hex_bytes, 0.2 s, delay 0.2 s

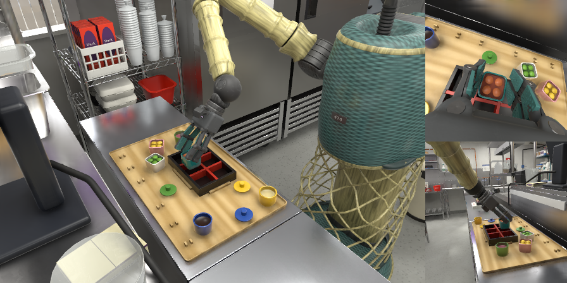R -100 633 856, -56 74 -38, -57 0 82, 52. Base. Camera 739, -2 57 82, 100 4 0

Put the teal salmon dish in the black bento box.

7AD7FF85D7DF82180A95E800800800
